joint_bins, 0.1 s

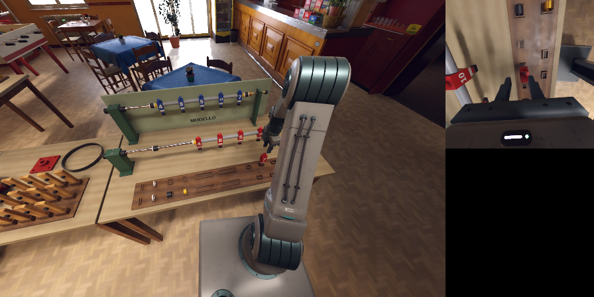R joints 15 29 -4 112 3 39 62, 503 -144 150, 0 0 -100, -99 -13 0, 36. Torso joints 537. Base. Camera 0 143 764, 65 -6 -76, -9 -100 0

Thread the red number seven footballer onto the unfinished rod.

127 127 128 131 128 126 128 84 128 128 128 128
